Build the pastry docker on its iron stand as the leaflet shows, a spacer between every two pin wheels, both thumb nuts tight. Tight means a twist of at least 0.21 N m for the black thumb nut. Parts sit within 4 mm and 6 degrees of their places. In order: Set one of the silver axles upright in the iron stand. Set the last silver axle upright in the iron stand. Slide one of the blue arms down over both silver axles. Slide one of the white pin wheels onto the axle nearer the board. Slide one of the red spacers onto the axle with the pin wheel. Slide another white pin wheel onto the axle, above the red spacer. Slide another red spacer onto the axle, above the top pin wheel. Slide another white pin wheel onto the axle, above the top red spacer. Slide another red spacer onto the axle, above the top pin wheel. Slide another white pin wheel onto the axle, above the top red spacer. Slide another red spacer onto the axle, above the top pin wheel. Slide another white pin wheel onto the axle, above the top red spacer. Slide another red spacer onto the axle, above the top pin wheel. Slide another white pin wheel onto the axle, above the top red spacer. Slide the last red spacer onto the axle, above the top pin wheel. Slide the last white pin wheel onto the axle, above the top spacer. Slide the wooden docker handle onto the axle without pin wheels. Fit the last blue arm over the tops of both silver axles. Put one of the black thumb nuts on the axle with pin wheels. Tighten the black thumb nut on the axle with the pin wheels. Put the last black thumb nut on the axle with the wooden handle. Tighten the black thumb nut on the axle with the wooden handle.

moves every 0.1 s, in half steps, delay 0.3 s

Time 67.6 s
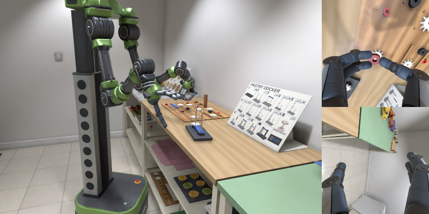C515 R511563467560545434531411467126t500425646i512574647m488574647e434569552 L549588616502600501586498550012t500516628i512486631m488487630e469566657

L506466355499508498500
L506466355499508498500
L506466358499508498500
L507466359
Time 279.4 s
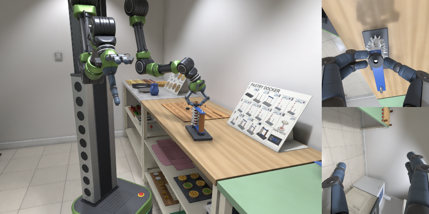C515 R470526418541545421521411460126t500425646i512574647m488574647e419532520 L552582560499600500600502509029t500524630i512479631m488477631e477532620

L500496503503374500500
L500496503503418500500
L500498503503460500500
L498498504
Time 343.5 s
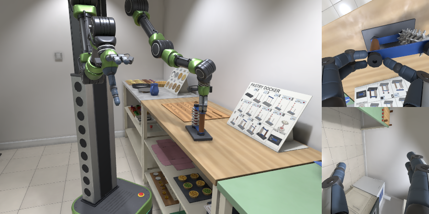C515 R470526418541545421521411460126t500425646i512574647m488574647e419532520 L556582532500600500516500599029t500524629i512478631m488477631e503504583

L497498502499630498500t500495500i500505500m500505500
L497498507499644498500t500499500i500501500m500501500
L497498507499648498500t500497498i500502498m500502498
L499498506500650497500t500494496i500505497m500505497
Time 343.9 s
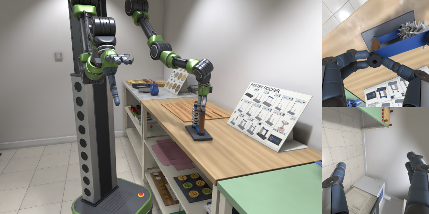C515 R470526418541545421521411460126t500425646i512574647m488574647e419532520 L556582532499600499550501586022t500520630i512481631m488481631e497511587

L501498504500652497500t500491495i500507497m500506497
L501496504500652497500t500492496
L501496504498652497500m500506497
L502494503496642498500
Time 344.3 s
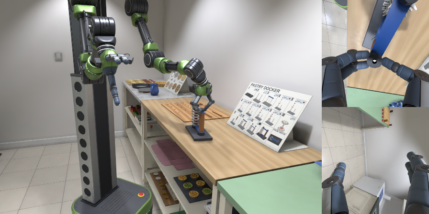C515 R470526418541545421521411460126t500425646i512574647m488574647e419532520 L555582532498600501599502513020t500519628i512482630m488482630e489522599

L504494502495604496500
L504494502495560496500
hold
hold
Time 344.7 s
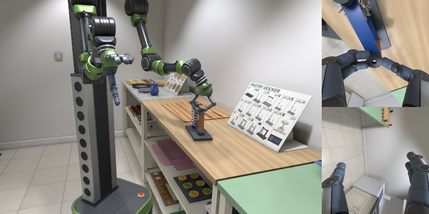C515 R470526418541545421521411460126t500425646i512574647m488574647e419532520 L556582532499600501584501446019t500519628i512482631m488482630e486526608

hold
hold
hold
L498498501500496500500t500496499i500503499m500503499
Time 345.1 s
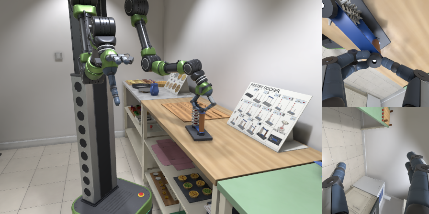C515 R470526418541545421521411460126t500425646i512574647m488574647e419532520 L556582532500600500580500440019t500519629i512482630m488482630e486527609

L498498501500484500500t500499500i500501500m500501500
L497498502500448500500t500501500i500498500m500498500
L497500502501408502500t500503499i500497500m500497500
L498498501500376500500t500503499i500497499m500497499
L500498500500360500500i500498500
L501498502500354497500
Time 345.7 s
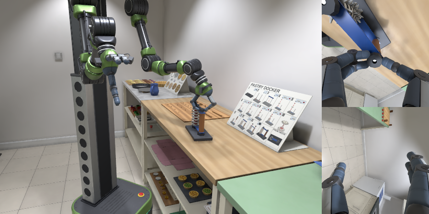C515 R470526418541545421521411460126t500425646i512574647m488574647e419532520 L555582532499600500591501459024t500521629i512480631m488480631e486526607

L501496502500352497500
L502496503500352497500
L501496502502352499500
L501496502503352500500
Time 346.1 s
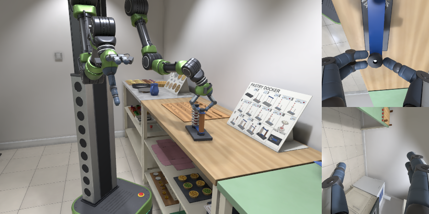C515 R470526418541545421521411460126t500425646i512574647m488574647e419532520 L555582532499600499594502534028t500523629i512478631m488478630e490521598

L501496504503360500500
L499494506503398500500
L500496507503440500500
L499496506
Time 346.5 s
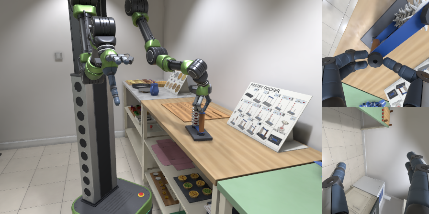C515 R470526418541545421521411460126t500425646i512574647m488574647e419532520 L556582532500600498550502587028t500523629i512478631m488478630e499509586

hold
hold
hold
L498498501500546500500t500496501i500505500m500504501
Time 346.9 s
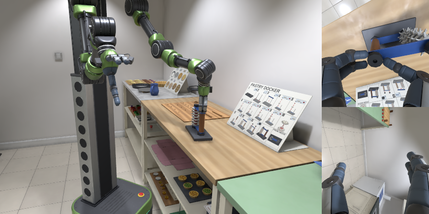C515 R470526418541545421521411460126t500425646i512574647m488574647e419532520 L556582532500600500517500599028t500523629i512478631m488478630e503504582

L498498501500592500500
L498500504500630500500t500496501i500505500m500505501
L497498507499644498500t500501500i500500499m500505500
L497498507499648498500t500498499i500502499m500501499
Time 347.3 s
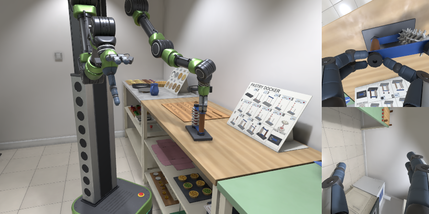C515 R470526418541545421521411460126t500425646i512574647m488574647e419532520 L556582532500600500526500597024t500521629i512480631m488480631e500507584

L497498507499650498500t500494497i500504498m500502498
L499498506499652496500t500490495i500507497m500503498
L501498504498652497500m500504497
L501496504498652497500t500492496i500508497m500505498
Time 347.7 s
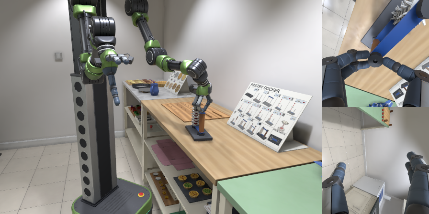C515 R470526418541545421521411460126t500425646i512574647m488574647e419532520 L555582532498600500585502552022t500521630i512481631m488483631e491519595

L502496503498644497500
L504494502496606495500
hold
hold
